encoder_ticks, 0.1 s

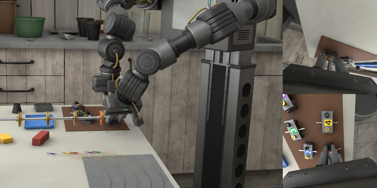R joints 92 -16 -123 52 -64 21 99, 576 43 34, 0 0 -100, -90 43 0, 11. L joints 84 18 -122 60 -27 49 43, 591 87 21, -24 -68 -69, 94 -34 0, 30. Torso joints 678. Base. Camera 1544 1212 443, -67 -71 -22, -73 68 4
3094,1863,654,2643,1321,2291,3170,11,3003,2257,664,2736,1737,2610,2543,30,678,0,0,2048

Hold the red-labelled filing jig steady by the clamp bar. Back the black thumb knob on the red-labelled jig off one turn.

3109,1855,614,2658,1358,2319,2870,0,3003,2256,663,2735,1737,2610,2543,0,678,0,0,2048
